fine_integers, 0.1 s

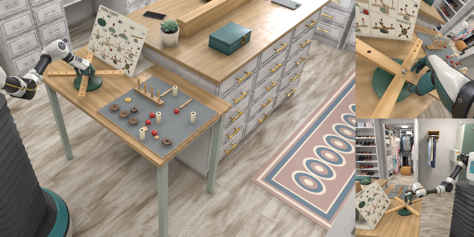R 591 -279 884, 7 2 -100, 28 -96 0, 43, tips 15 18 124, 24 76 126, 6 75 125, -10 41 64, -22 39 57. Base. Camera -889 -1089 2088, 71 14 -69, 21 -98 2
59055,-27863,88378,-30999,-4487,-1077,4267,1530,1787,12436,2373,7568,12593,584,7541,12548,-985,4137,6366,-2160,3913,5689,0,0,0

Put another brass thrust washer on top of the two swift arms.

59039,-27869,91290,-30997,-4474,-1067,4280,1534,1761,12430,2372,7548,12591,583,7522,12544,-984,4109,6496,-2134,3920,5723,6,-8,0
